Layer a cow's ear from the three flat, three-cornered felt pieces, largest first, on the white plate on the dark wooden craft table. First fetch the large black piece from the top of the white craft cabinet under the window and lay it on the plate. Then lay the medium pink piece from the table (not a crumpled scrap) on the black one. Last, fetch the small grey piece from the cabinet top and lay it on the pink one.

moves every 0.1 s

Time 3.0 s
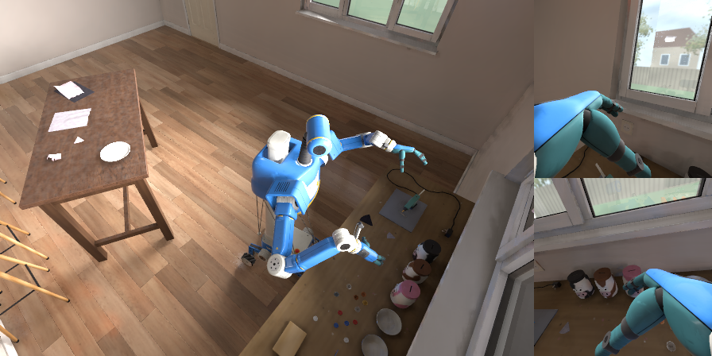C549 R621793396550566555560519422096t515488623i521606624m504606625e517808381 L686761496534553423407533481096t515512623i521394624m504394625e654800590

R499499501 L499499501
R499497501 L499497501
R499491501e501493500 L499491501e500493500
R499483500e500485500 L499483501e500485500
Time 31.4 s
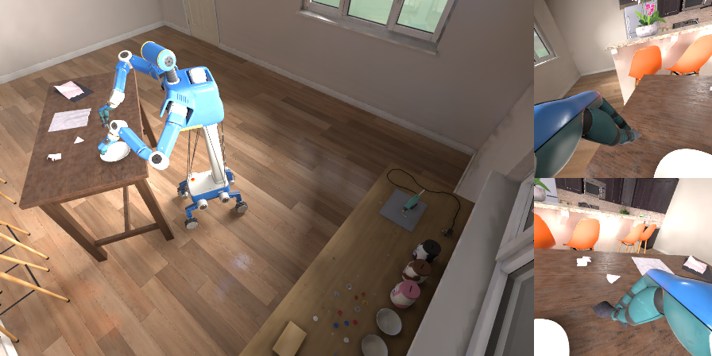C549 R211808635490587453402500521000t516538626i517553626m506544568e243741734 L242805559455588518538500593000t516460626i516446626m506456567e340795533

R523513454500481500500
R524513454500481500500e488510469
R524513453500481501500e489509465
R524513453500481501500
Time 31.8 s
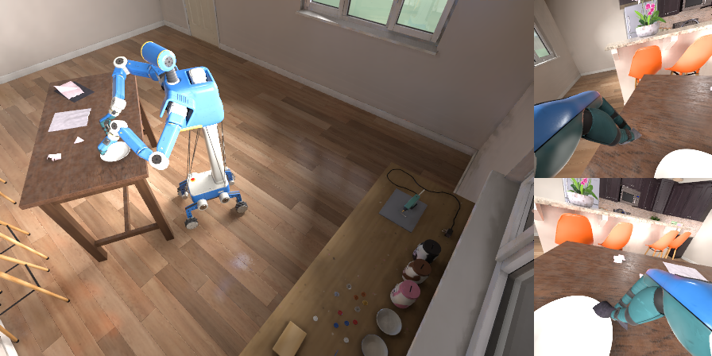C549 R222815615503588452400500493000t516538626i517553626m506544568e238746720 L242805559455588518538500593000t516460626i516446626m506456567e339795533

R523512455500482500500
R522512457500483500500i501492497
R517514468499487500500t500508497
R511515479499491500500t500509497i501491497m500500499
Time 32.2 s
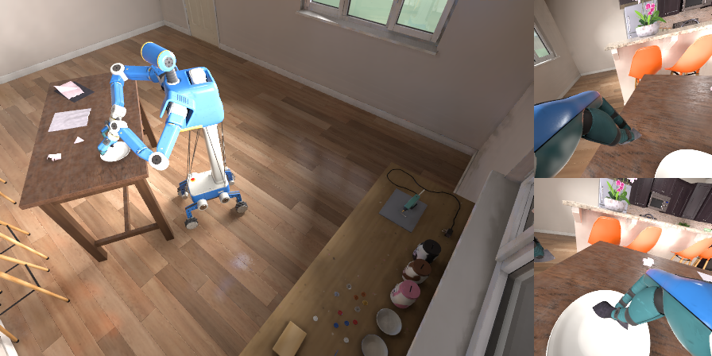C549 R231821599514588454404500472000t516539625i517553626m506544568e235751707 L242805559455588518538500593000t516460626i516446626m506456567e339796533

R506517490500495500500
R503518497t500507498i501492498
R502518501
R501517501499500500500i501493498m500500501
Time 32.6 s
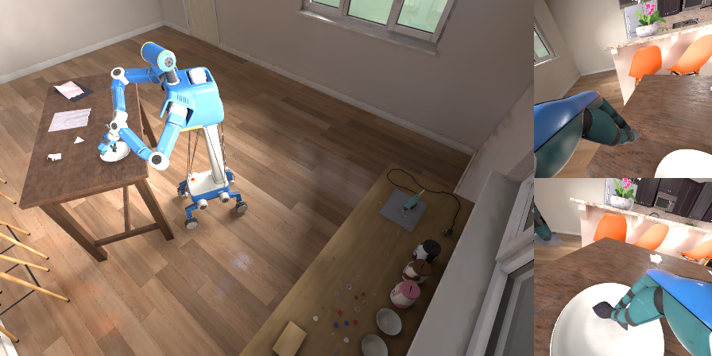C549 R232830597515588455405500469000t516538626i517552626m506544567e235757704 L242805559455588518538500593000t516460626i516446626m506456567e339796533

R501511501t499504498i500498499m500499502
Rt499498499i499505500m500499505
Rt499494499i498510500m500500506
Ri498513500m500500505
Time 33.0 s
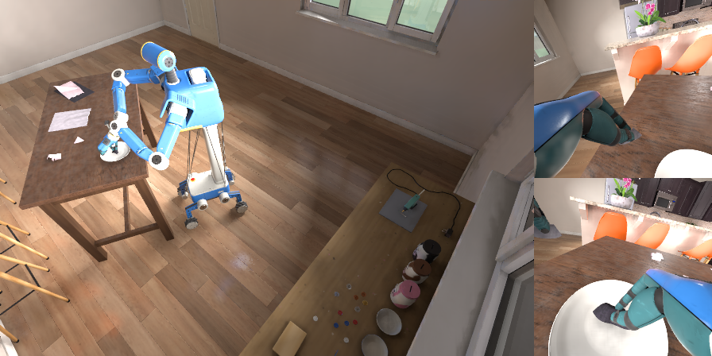C549 R232832597515588454405500469001t515534625i516557626m506543572e235759703 L242805559455588518538500593000t516460626i516446626m506456567e339796533

Rt500496499
R500498501t500498500i499504499
hold
Ri500499500
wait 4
R500499502
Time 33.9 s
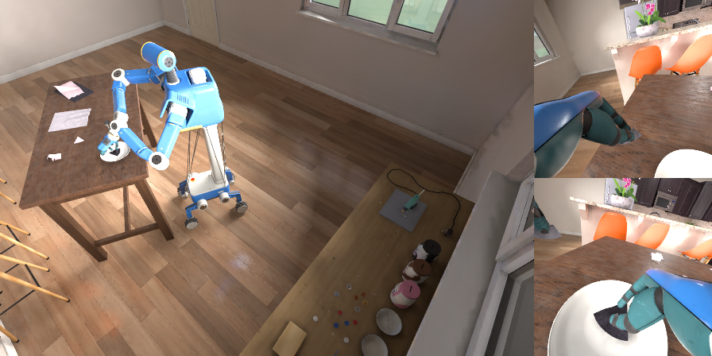C549 R232831597515588454405500469007t515531625i515562625m506543574e235759703 L242805559455588518538500593000t516460626i516446626m506456567e339796533

R500498503
hold
hold
hold
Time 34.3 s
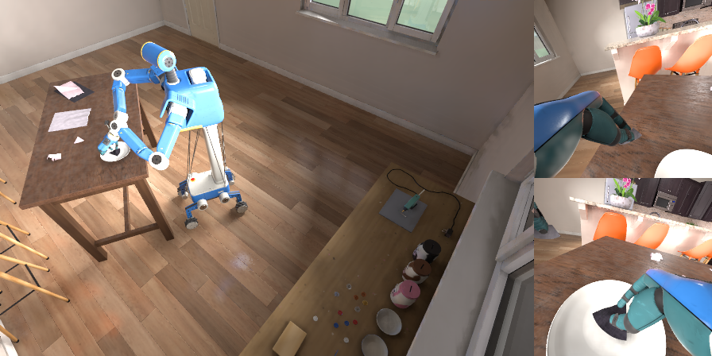C549 R231831597515588454405500469007t515531625i515562625m506543574e235759704 L242805559455588518538500593000t516460626i516446626m506456567e339796533

R499486501t500496500i500505500e499486501
R495473504500502500500
R483475513500507500500i500504500
R470485521499511500500
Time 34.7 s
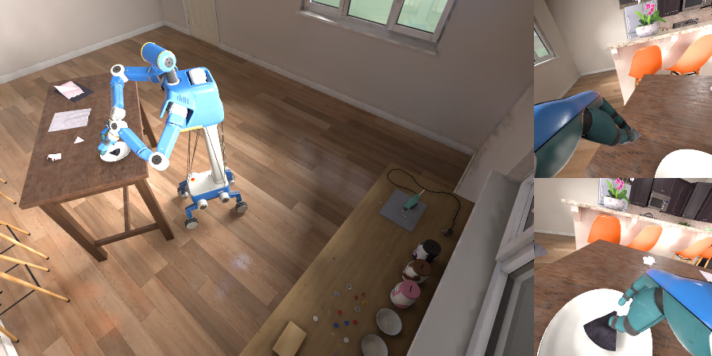C549 R226823600512588453403500475013t515527625i515567625m506543574e235753706 L242805559455587518538500593000t516460626i516446626m506456567e339796533

R461492526498514500500
R456495529498516500500
R456497530498516501500
R456497530498516501500
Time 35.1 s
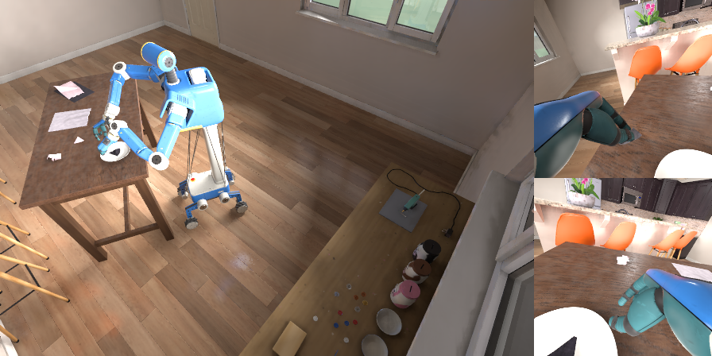C549 R206822612500586449400499498013t515527625i515567625m506543574e236752715 L242805559455588518538500593000t516460626i516446626m506456567e339796533

R456497528498516501500e502498511
R456496528499516500500
R457497528499516500500
R458497528498516501500
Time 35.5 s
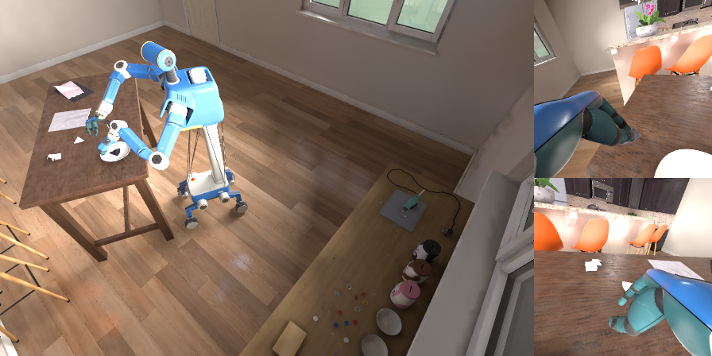C549 R186821623488585449402500522013t515527625i515567625m506543574e237752719 L242805559455587518538500593000t516460626i516446626m506456567e340795533

R457497528498516501500
R457497527499515501500
R458496526499515501500
R461496525498515501500
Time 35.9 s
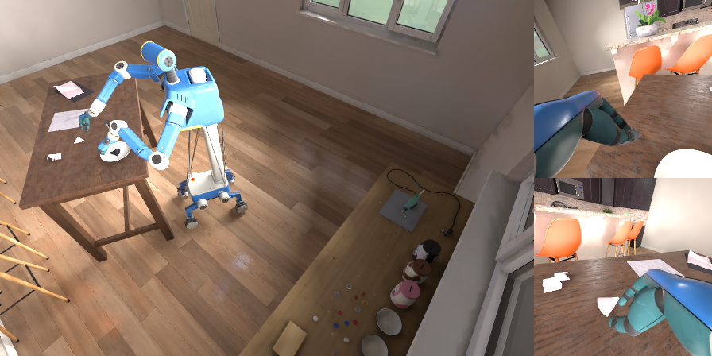C549 R167820635476584451410499543013t515527625i515567625m506543574e237753719 L242805559455588518538500593000t516460626i516446626m506456567e340795533

R469497521499512500500
R479498514499508500500
R490497507
R498498503500502501500
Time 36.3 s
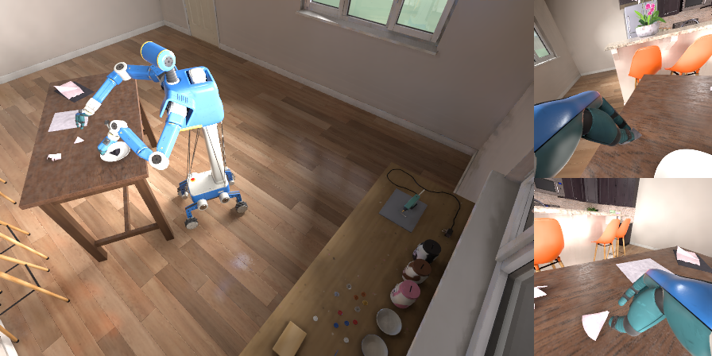C549 R158819640471583452415500552013t515527625i515567625m506543574e237754717 L242805559455588518538500593000t516460626i516446626m506456567e340795533

hold
hold
hold
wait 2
R502499499
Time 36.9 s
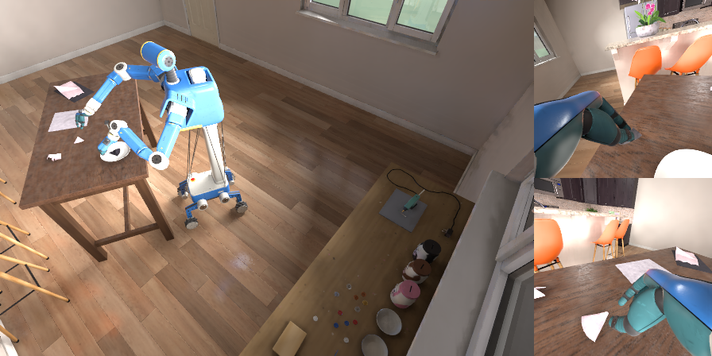C549 R158819640470583453415500553013t515527625i515567625m506543574e237754717 L242805559455588518538500593000t516460626i516446626m506456567e340795533

hold
hold
hold
R496509490
